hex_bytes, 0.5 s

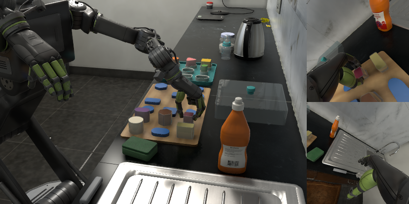R -247 312 735, 0 100 0, 87 0 -50, 96, tips 15 -12 123, 21 106 124, 4 106 125, -13 107 122, -28 104 102. L 115 551 1048, -1 100 1, -97 -1 24, 31, tips 15 -23 125, 24 -69 126, 7 -69 126, -10 -41 66, -22 -39 59. Base. Camera 602, -1 43 90, 100 1 0

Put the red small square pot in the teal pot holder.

8008008008008008000008008008008008008008008008008008008008008008007E88076A2800800800DB88117207B97F189E7DC7FA8887D38017FF7C080C7FB7DC800800800
